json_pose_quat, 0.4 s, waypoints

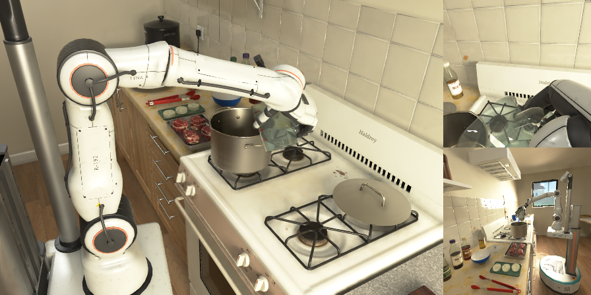R 563 239 280, -16 59 -79, 97 24 -2, 108, tips 27 2 178, 32 133 181, 4 128 179, -20 123 177, -43 112 157. Base. Camera 140 -695 793, 22 83 -51, 97 -26 0
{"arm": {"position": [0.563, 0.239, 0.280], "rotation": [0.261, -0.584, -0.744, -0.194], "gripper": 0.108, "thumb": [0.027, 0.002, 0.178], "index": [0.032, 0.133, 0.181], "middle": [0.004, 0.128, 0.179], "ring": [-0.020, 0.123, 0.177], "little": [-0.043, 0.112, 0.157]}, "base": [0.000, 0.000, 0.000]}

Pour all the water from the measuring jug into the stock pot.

{"arm": {"position": [0.555, 0.272, 0.296], "rotation": [0.184, -0.602, -0.765, -0.136], "gripper": 0.093, "thumb": [0.027, 0.032, 0.179], "index": [0.033, 0.125, 0.183], "middle": [0.005, 0.120, 0.179], "ring": [-0.019, 0.114, 0.176]}}
